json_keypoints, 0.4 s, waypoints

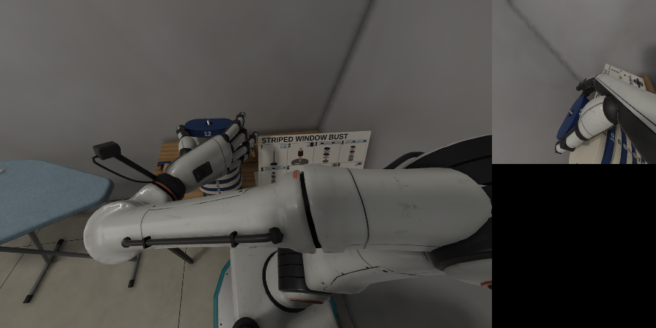R 396 204 371, 98 5 -16, 7 -99 8, 136, tips 23 -4 178, 32 165 169, 5 144 177, -23 194 150, -53 172 124. Base. Camera 16 147 647, 64 -8 -76, -13 -99 0
{"arm": {"points": [278.2, 197.9, 390.5, 391.1, 282.1, 364.3, 401.8, 126.7, 377.4], "thumb": [22.7, -3.7, 178.0], "index": [32.4, 165.3, 168.9], "middle": [5.5, 143.8, 177.3], "ring": [-23.1, 194.0, 149.7], "little": [-53.1, 171.7, 124.2]}, "base": [0.0, 0.0, 0.000]}

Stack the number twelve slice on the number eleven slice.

{"arm": {"points": [280.5, 198.4, 393.2, 392.3, 274.3, 358.4, 402.8, 133.3, 376.5], "thumb": [21.2, 12.2, 180.7], "index": [32.4, 165.4, 168.9], "middle": [5.5, 126.4, 178.5], "ring": [-23.1, 193.5, 149.9]}, "base": [0.1, 0.1, 0.000]}
